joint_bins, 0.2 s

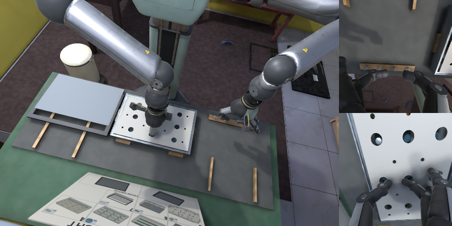R joints 97 -2 -114 86 -66 9 -1, 486 63 902, 0 0 -100, -100 0 0, 19, tips 0 -16 145, 23 77 145, 0 21 147, -23 78 145. L joints 114 71 -126 125 -76 -1 -129, 397 363 943, 0 0 -100, -2 -100 0, 28, tips 0 24 129, 23 -102 129, 0 -22 131, -23 -101 131. Torso joints 770. Base. Camera 791 114 1608, -48 -1 -88, -21 97 11

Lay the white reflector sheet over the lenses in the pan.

127 128 128 128 128 128 128 9 128 128 128 128 128 128 128 128 128 128 128 128 128 128 128 128 128 128 128 58 128 128 128 128 128 128 128 128 128 128 128 128 128 128 128 128
